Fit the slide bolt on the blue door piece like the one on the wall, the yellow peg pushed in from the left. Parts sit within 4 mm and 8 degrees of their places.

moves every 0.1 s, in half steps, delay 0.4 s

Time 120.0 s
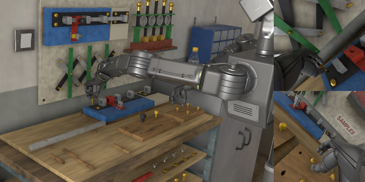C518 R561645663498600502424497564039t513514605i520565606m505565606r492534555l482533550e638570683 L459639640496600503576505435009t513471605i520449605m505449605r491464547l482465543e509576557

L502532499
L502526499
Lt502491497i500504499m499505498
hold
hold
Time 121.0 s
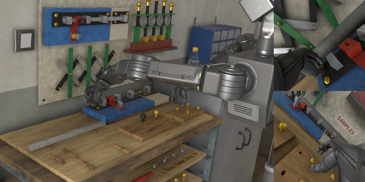C518 R561645663497600502424496564039t513514605i520565606m505565606r492534555l482533550e638570683 L459646640494600505576508435009t514471604i521449605m504449605r491464547l482465543e509580557

R501522497t500504500 L502498496t500502500i500498500m500498500
Ri499495500m500495500 Lt500503500i500497500m500497500
Rt500503500i499496500m500495500 Lt500509500i500494500m500494500r500500501l500501502
Rt500504500i500496500m500495500 Lt499509500m500496500r500502505l501502503
Rt500504500i500495500m500495500 Lt499508499r500501504l501502505
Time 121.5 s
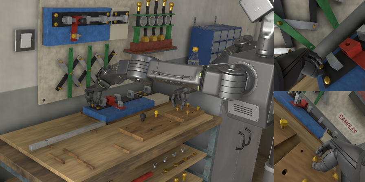C518 R561649663498600502424497564022t513520604i520554605m505556605r492534555l482533550e638572683 L459646640493600505576508435013t513473605i520447605m505447605r491464547l482465543e509580557

Rt500504500i500495500m500495500 Lt499505499
Rt500499500i500499500m500497500 Lt500502500m501499500r500501503l500500503
Rt500505499i499498499m500498499l500500499 Lt500499501
R502496499t501510497i499497498m500497497r500500498l500500498 L503494498r500501503
R502482499t500509498m500498498 L504476495t500498500l500500501
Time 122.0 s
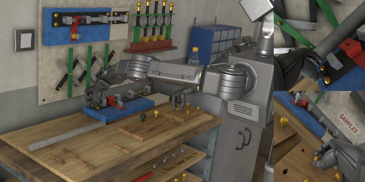C518 R561650663497600502424496564011t513524605i520548606m505549606r492534555l482533550e637573683 L459646640493600505576508435028t513482604i520441605m505442605r492465551l482467547e509580557

R500464500t500509498i499496499m500496499r500500497l501500498 L509454488
R497444502m499495499l501500498e511466498 L530440464499500498500e483446454
R489430504m499495498r500500498e507458496 L554436434496500498500e477430421
R460434519r500500498l500500498e487460494 L577442409495500496500e477428396
R430446536r500500498e463466489 L590452392496500493500e480438382
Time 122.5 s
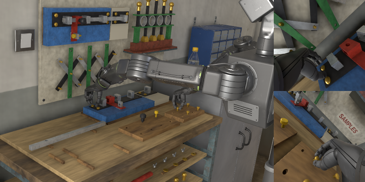C518 R561649663498600502424497564010t513526604i520547605m506548605r492534553l482533549e637573683 L459645640493600505576508435027t513481605i520441605m506441605r492467555l482467550e509579556

R403464551t501509497r500500498l500500498e439478487 L598458386496500493500e489448377
R387478560i499495498r500501498l500501498e426490483 L599462383495500491500e496458377
R380488564e416500479 L598464386495500491500e502468383
R378492565e412508475 L594468390495500491500e507478392
R378494565r499501499l500501499e406512469 L578484411
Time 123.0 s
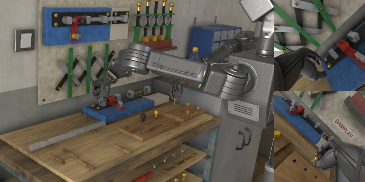C518 R554639666498600502423497564009t513526605i520547606m505548605r492533550l482533546e637566682 L470634626495600504576506435026t513480604i520441605m506441605r492467555l482467550e505567541

R378496565e406522464 L557500435
R383496565e405528460 L535508461
R390500561e408538456 L519506480498500497500
R415510549r500501499l500501499e424538461 L509502492
R442518531
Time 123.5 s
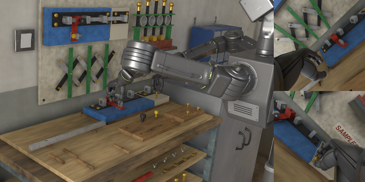C518 R531636679499600502423498564009t513526604i520547605m505548605r492535548l482534544e622565678 L487628606499600502576502435026t513480604i520441605m506441605r492467555l482467550e505561519

R469518518
hold
hold
hold
hold
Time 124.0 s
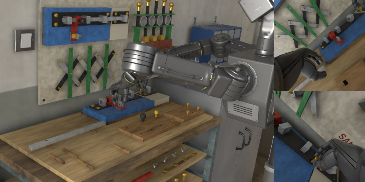C518 R513638689498600502423497564009t513526604i520547605m505548605r491536547l482535543e606571671 L490630603500600501576500435026t513480604i520441605m506441605r492467555l482467550e505562515

hold
hold
hold
R504498500
hold
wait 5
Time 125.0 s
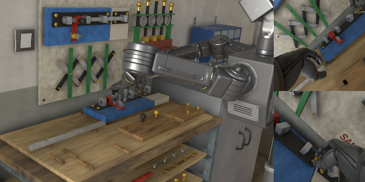C518 R512639690498600503424496564009t513526604i520547605m505548605r491536547l482535542e604573670 L490630603500600501576500435026t513480604i520441605m506441605r492467555l482467550e505562515

R502506499
R502514499
R502522499
R502528499
R502532499
R503534498
R503526498
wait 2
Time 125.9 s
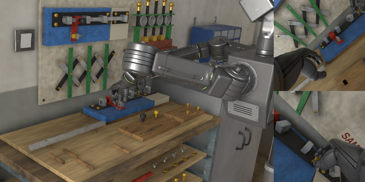C518 R512642690497600503424496564009t513526604i520547605m505548605r491536547l482535542e603574670 L490630603500600501576500435026t513480604i520441605m506441605r492467555l482467550e505562515

hold
Rt500509498m500495498
hold
Rt500507498i500497499m500496498
Rt500503500i500499500m500499500
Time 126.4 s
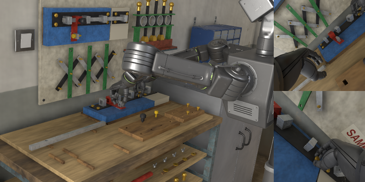C518 R512647689498600503424497564009t513526604i520547605m505548605r491536547l482535542e603577669 L490630603500600501576500435026t513480604i520441605m506441605r492467555l482467550e505562515

R503500501t501500500i500501500m500501500
Rt500499500i500501500m500501500
R504496500t500498500i500502500m500502500
R505478497i500503500m500503500
R514456492t500495500i500508500m500508500r500499501l500499501
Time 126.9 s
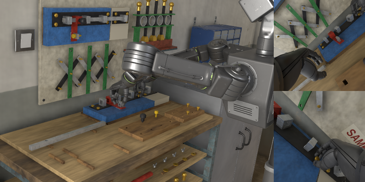C518 R512647689498600503424496564010t512525604i520547605m505548605r491536547l482535542e603577669 L490630603500600501576500435026t513480604i520441605m506441605r492467555l482467550e505562515

R543448475t500490500i500514500m500513500r500498503l501498502e536454523
R575454454i500513500m500512500r500499505l500499503e564446535
R607470438t500495500l501498504e584446542
R625484428t500499500r500500502l500499505e593456541
R632492421r500500502
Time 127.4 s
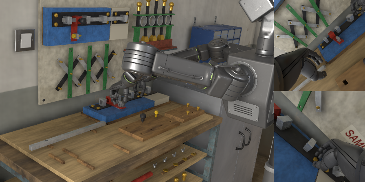C518 R512644689497600503424496564018t512522605i520551605m505552605r491535547l482535543e604576670 L490630603500600501576500435026t513480604i520441605m506441605r492467555l482467550e505562515

R636498419
R637498417497500499500r500500502
R637500417r500500502l501500501e587494523
R637500417e582496518
R635502418e578500515
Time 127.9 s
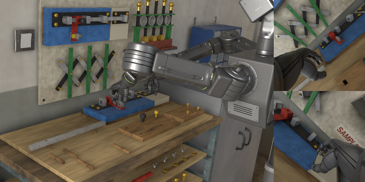C518 R530639679497600503424495564038t512514605i520564605m505564605r492534552l482533549e619567677 L490629603500600501576500435026t513480604i520441605m506441605r492467555l482467550e505562515

R631506422e568508509
R620516428e558518508
R591530445e539526508
R560542463e514532504
R530536480e502524503
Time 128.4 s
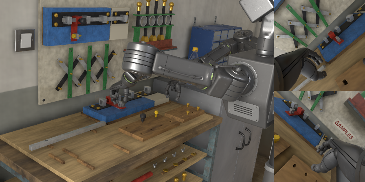C518 R555639663496600503424496565038t512514605i520564605m505564605r492534555l482533550e636565682 L490630603500600501576500435026t513480604i520441605m506441605r492467555l482467550e505562515

hold
R506510494500500500500
hold
hold
hold
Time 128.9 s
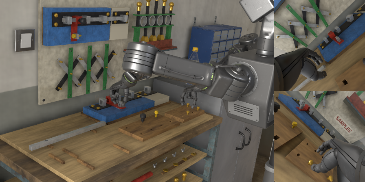C518 R572644654497600502424496565038t512514605i520564605m505564605r492534555l482533550e643570683 L490629603500600501576500435026t513480604i520441605m506441605r492467555l482467550e505562515

hold
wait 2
R502510499t500506500i500495500m500495500
R502520499
R500528500t500506500i500495500m500495500
R500528500t500505500i500495500m500495500
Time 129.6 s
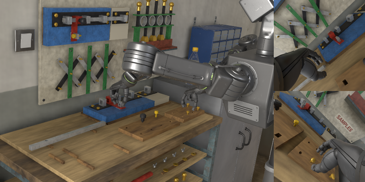C518 R572645653497600502424496565038t512514605i520564605m505564605r492534555l482533550e643571683 L490630603500600501576500435026t513480604i520441605m506441605r492467555l482467550e505562515

R500522500t500505500i500495500m500495500
Rt500505500i500495500m500495500
Rt500505500i500495500m500495500
Rt500506500i500494500m500495500
Rt500506500i500494500m500494500
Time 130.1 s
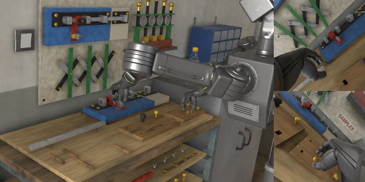C518 R572649653497600502424496565023t512522605i520557605m505557606r492534555l482533550e642573683 L490630603500600501576500435026t513480604i520441605m506441605r492467555l482467550e505562515

Rt500501500i500494500m500494500
Rt500504499i500498499m500499499
Rt501510497i499497498m500498498r500500499l500500499
R502498499t502515495i499497498m500497497r500500498l500500498
R502482499t501513496i499495498m500496498l501500498
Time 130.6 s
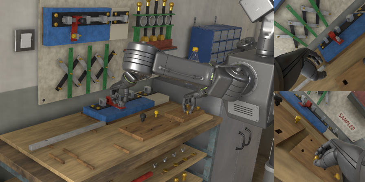C518 R572650653497600502424496565011t512527606i520550606m505550606r492534555l482533550e641574684 L490629603500600501576500435026t513480604i520441605m506441605r492467555l482467550e505562515

R500462500t501511496r500500498l501500498e506472499
R498438501t501510497r500500498l501500498
R491424505r500500498l500500498
R466426522
R435438540r500500498l500500498
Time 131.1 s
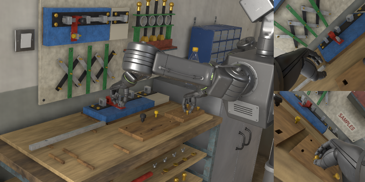C518 R572649653497600502424496565009t513529605i521550605m505550605r492534553l483533548e642574684 L490630603500600501576500435026t513480604i520441605m506441605r492467555l482467550e505562515

R407460558e457466490
R389478568
R381488573500500500500r500501498l500501498
R380494576
R378496577e418504482
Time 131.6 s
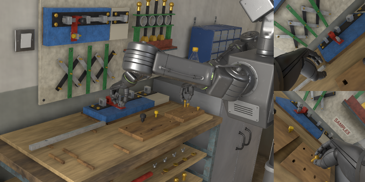C518 R566637657497600502424496565009t512528605i521550605m505550605r492534550l482533546e643566683 L490629603500600501576500435026t513480604i520441605m506441605r492467555l482467550e505562515

R378498577e414508478
R378498577r500501499l500501499e408510472
R378500577e408516468
R378498577
R378498577
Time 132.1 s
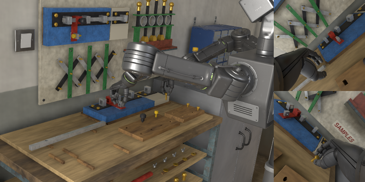C518 R544635671498600502424498565009t512528605i521550605m505550605r492535548l482534543e631564681 L490629603500600501576500435026t513480604i520441605m506441605r492467555l482467550e505562515

R381500573
R390506570
R415516553
R445526536
R473524520
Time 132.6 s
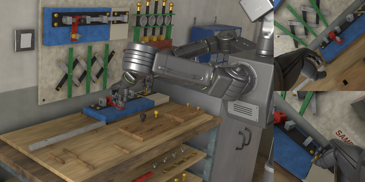C518 R520635686498600501424498565009t512528605i521550605m505550605r492536547l482535543e613567675 L490630603500600501576500435026t513480604i520441605m506441605r492467555l482467550e505562515

R489516509
hold
hold
hold
hold
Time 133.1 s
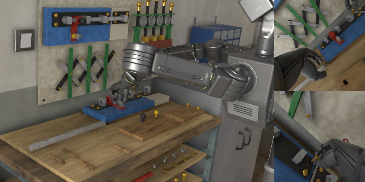C518 R506638695498600501424497565009t512528605i521550605m505550605r492536547l482535543e598577666 L490630603500600501576500435026t513480604i520441605m506441605r492467555l482467550e505562515

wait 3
R506500499502500503500
R506502499504500507500
R509504499507500508500
R508504498508500509500
R508508498e504496502
